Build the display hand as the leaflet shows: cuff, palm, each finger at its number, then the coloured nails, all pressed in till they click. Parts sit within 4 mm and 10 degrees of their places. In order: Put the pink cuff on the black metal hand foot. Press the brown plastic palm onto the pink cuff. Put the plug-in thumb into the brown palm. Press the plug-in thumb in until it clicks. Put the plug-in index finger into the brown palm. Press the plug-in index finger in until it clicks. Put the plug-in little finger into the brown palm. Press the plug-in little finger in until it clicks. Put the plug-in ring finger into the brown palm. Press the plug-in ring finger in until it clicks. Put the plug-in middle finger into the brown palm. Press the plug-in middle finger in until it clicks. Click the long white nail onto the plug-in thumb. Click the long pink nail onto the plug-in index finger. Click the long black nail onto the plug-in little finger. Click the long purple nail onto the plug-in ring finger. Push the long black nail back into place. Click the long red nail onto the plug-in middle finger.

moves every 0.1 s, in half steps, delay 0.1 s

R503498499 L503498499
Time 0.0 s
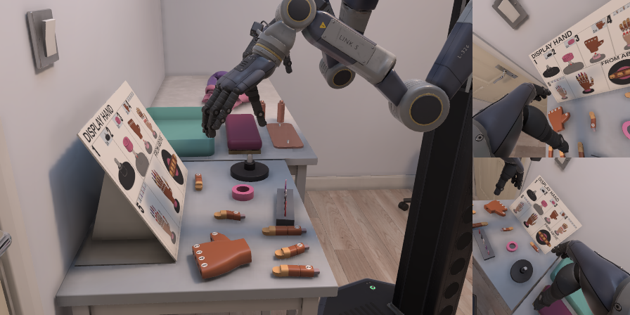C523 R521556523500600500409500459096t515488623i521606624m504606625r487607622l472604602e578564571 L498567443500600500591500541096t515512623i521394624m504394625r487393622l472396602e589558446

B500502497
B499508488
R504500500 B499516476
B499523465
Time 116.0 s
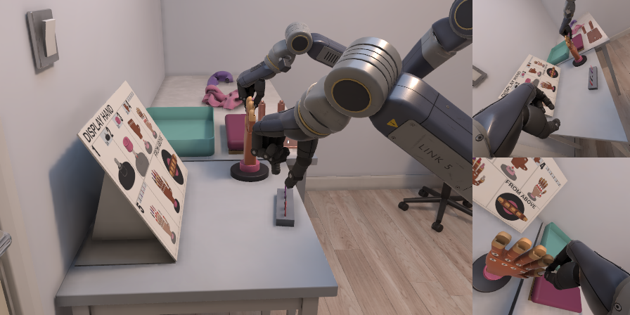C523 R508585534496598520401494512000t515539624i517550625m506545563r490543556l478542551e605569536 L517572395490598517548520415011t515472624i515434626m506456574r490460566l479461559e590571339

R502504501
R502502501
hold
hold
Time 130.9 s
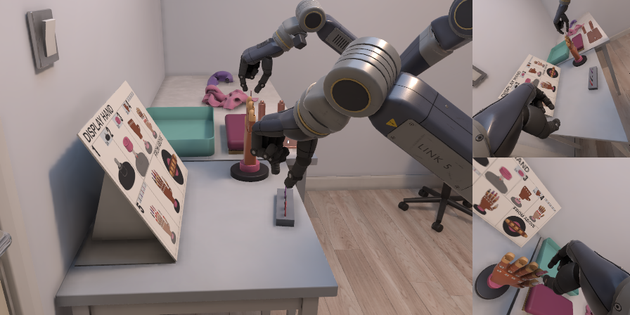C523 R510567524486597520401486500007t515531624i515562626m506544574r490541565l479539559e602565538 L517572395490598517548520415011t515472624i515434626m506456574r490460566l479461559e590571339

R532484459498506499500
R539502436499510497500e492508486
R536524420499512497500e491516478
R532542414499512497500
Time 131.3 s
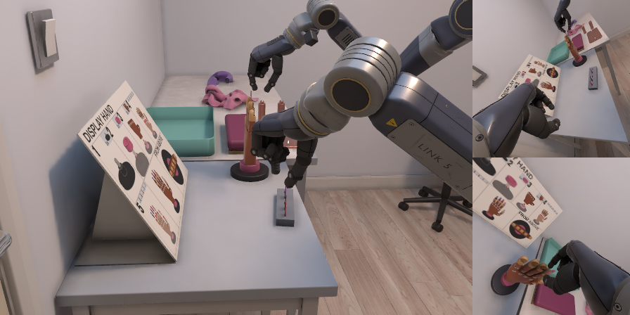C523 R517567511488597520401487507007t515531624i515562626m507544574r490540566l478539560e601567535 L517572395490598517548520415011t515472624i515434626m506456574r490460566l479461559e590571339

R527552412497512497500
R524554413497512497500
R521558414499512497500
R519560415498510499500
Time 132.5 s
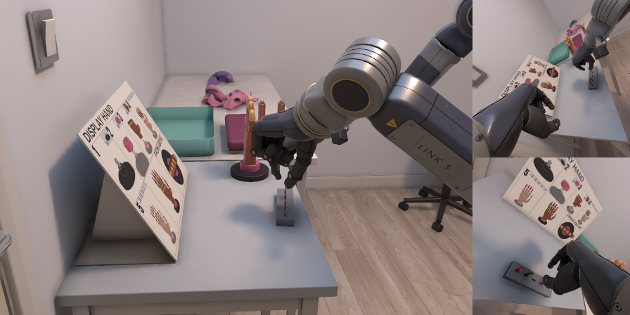C523 R527606459493598519402489519007t515531624i515562626m507544574r490540566l478539560e598580508 L517572395490598517548520415011t515472624i515434626m506456574r490460566l479461559e590571339

R504514489
hold
hold
R504498501
hold
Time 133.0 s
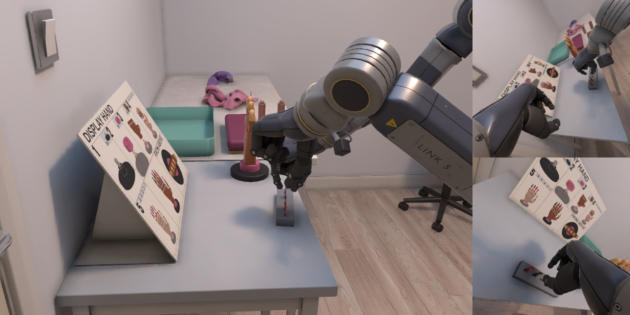C523 R528608457493598519402489519007t515531624i515562626m507544574r490540566l478539560e598581507 L517572395490598517548520415011t515472624i515434626m506456574r490460566l479461559e590571339

R504506501499502502500
R502516501
R501520503
R503520503
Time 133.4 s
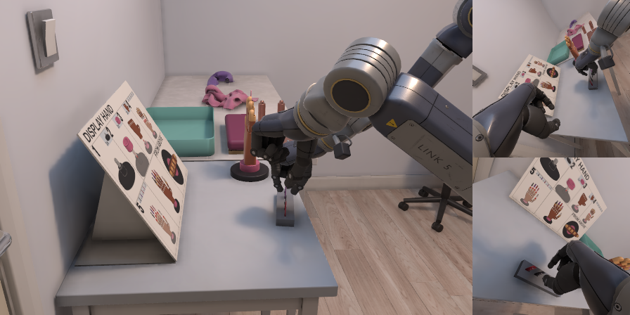C523 R528611457493598518403489520007t515531624i515562626m507544574r490540566l478539560e599582507 L517572395490598517548520415011t515472624i515434626m506456574r490460566l479461559e590571339

R504518501
R502512501e500498504
R502506501
hold
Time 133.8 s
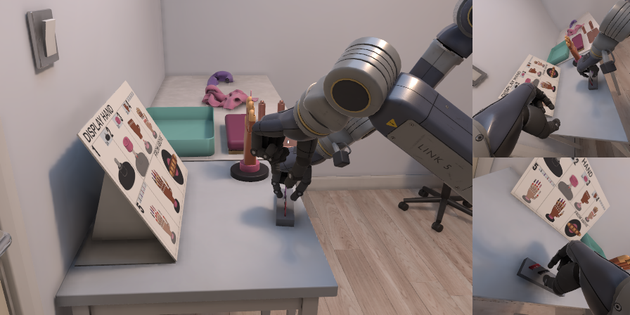C523 R528614457492598518403489520007t515531624i515562626m507544574r490540566l478539560e600582508 L517572395490598517548520415011t515472624i515434626m506456574r490460566l479461559e590571339

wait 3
Rt500503501i501495500
hold
Rt500504500i501494500
Rt500506500i500494500
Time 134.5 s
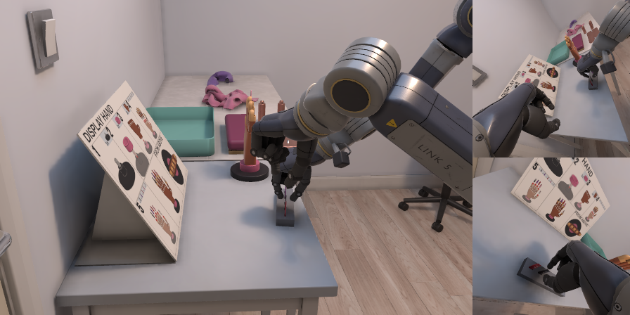C523 R528614457492598518403489520003t515534625i516558626m507544574r490540566l478539560e600582508 L517572395490598517548520415011t515472624i515434626m506456574r490460566l479461559e590571339

Rt500506500i500495500
Rt500505500i501494500
Rt500506500
R501496503t500505498i501494498l501500499
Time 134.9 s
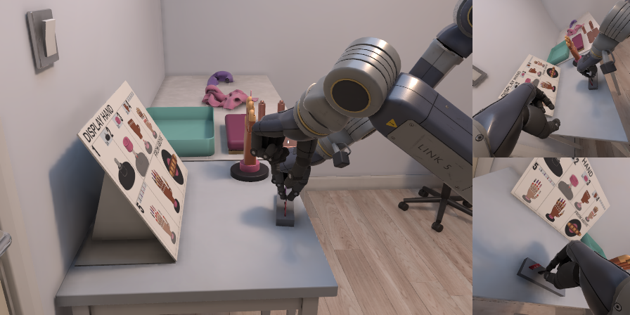C523 R528614457492598518403489520000t515539625i516553626m507544574r490540566l478539560e600582508 L517572395490598517548520415011t515472624i515434626m506456574r490460566l479461559e590571339

Rt501509497i501491497m500500498r500500498l501501498
R502492501t502513495i502489496m500500497r500500497l501500497
R502488501t502514495i502491497m500500497l501500497
R502486501m500500497r500500497l501500497
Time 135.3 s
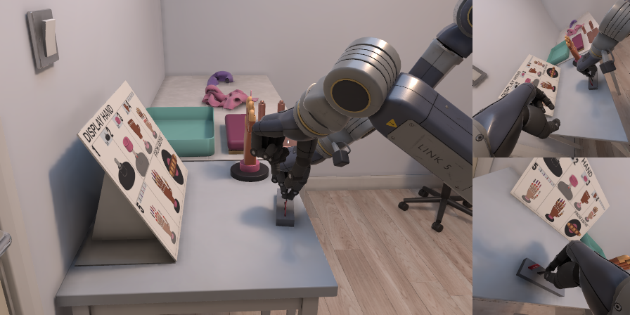C523 R528612457492598518403489520000t515539625i517549625m507544572r490540564l479539558e600582508 L517572395490598517548520415011t515472624i515434626m506456574r490460566l479461559e590571339

R502484505t502513496m500500497r500500497
R499470515500498500500m500500497l500500498
R494454528500494500500m500500497r500500497l500500498
R491438548500490500500
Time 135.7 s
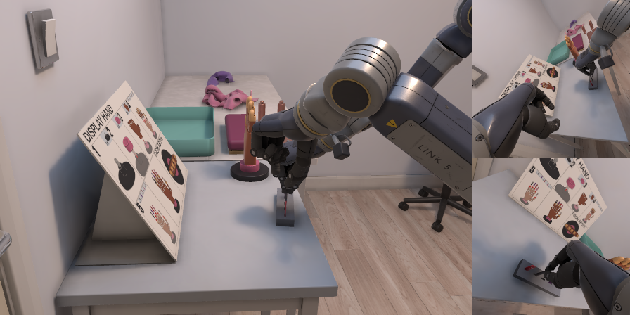C523 R527609458492598518403489519000t515540625i518550625m507544569r490540561l479539555e599581508 L517572395490598517548520415011t515472624i515434626m506456574r490460566l479461559e590571339

R487426563500488500500t503512495i500491496m500500497r500501497l500501498e497482544
R483422573501486498500
R480424576501484498500t503512495m500500497r500501498l500501498
R480424576500486500500
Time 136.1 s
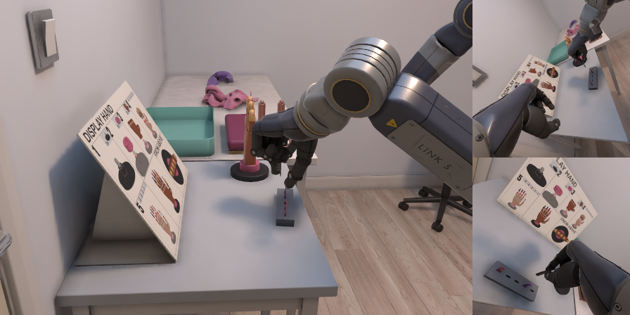C523 R524591473491598518401489509000t515541624i517551625m507544565r490541558l479540553e599576519 L517572395490598517548520415011t515472624i515434626m506456574r490460566l479461559e590571339

R479424578500490500500
R477428579500494500500m500501499r500501499l500501499
R475432578e484460543
R473438578
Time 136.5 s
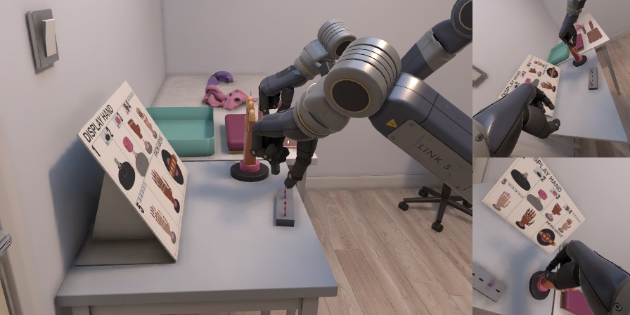C523 R518575490490598517401489502000t515541624i517552625m507544563r490541557l478541551e596569529 L517572395490598517548520415011t515472624i515434626m506456574r490460566l479461559e590571339

R471446572500500500500r499502499l500501500
R476462553
R484480532
R494492515
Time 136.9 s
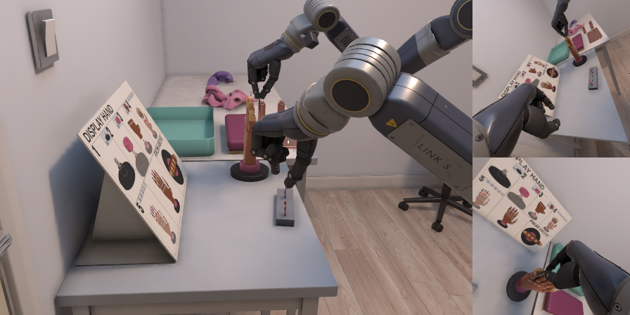C523 R513566503490598517401490502000t515541624i517552625m507545563r490543556l478542551e594564533 L517572395490598517548520415011t515472624i515434626m506456574r490460566l479461559e590571339

R500496504
hold
hold
R501502503498504506500
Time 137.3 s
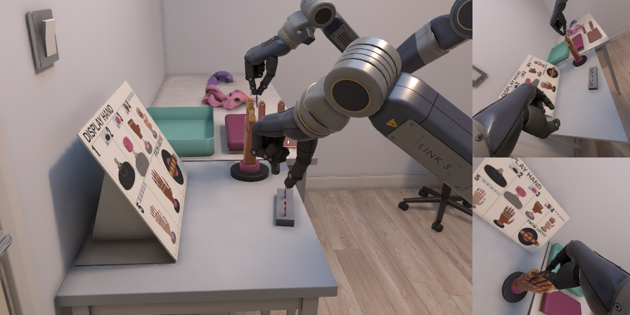C523 R512565505490598517401490502000t515541624i517552625m507545563r490543556l478542551e594563534 L517572395490598517548520415011t515472624i515434626m506456574r490460566l479461559e590571339

R501506503494508511500
R501510503494508511500
R502512501496506505500
R500510500
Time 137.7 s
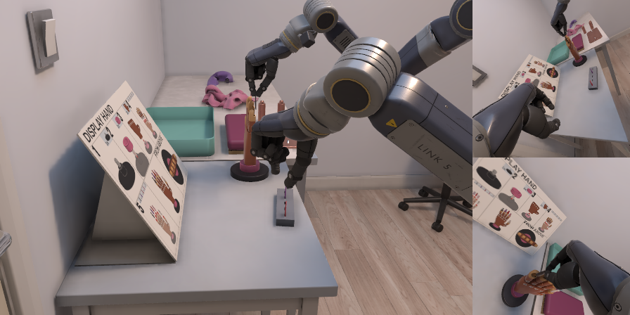C523 R512566505485598514402484507000t515541624i517552625m507545563r490543556l478542551e597567532 L517572395490598517548520415011t515472624i515434626m506456574r490460566l479461559e590571339

R496510500499500502500
R497508501
R502508501
R503508499
